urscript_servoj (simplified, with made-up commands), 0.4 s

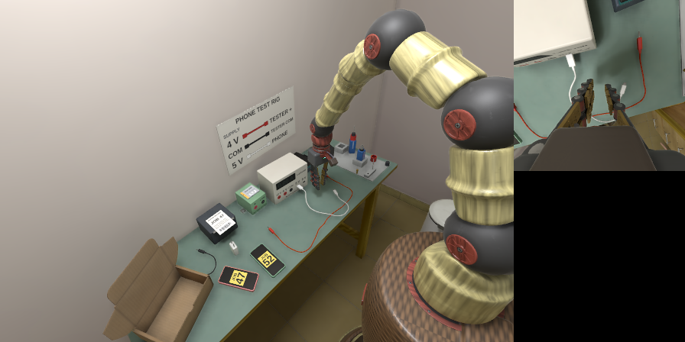R joints 40 23 38 86 1 32 -6, 471 -370 79, 2 -1 -100, -58 -82 0, 23. Torso joints 271. Base. Camera 203 426 844, 46 -63 -63, -86 -49 -14
servoj([0.7039, 0.3963, 0.6671, 1.4953, 0.0129, 0.5526, -0.1001])
rq_move(210)
set_torso([0.271])
set_base([0.000, 0.000, 0.0000])

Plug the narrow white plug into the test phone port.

servoj([0.8127, 0.3790, 0.7044, 1.5420, -0.0005, 0.4910, 0.0139])
set_base([0.000, 0.000, 0.0003])
